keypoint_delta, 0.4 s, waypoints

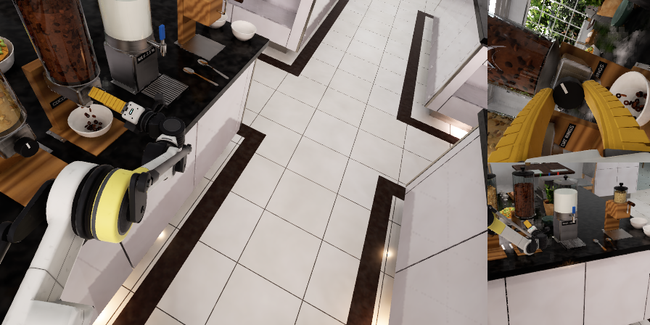R -332 614 658, -89 0 45, 24 84 48, 44. Camera 1681, 14 79 60, 99 -17 0

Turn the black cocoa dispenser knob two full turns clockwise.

R497501501525501548477498452
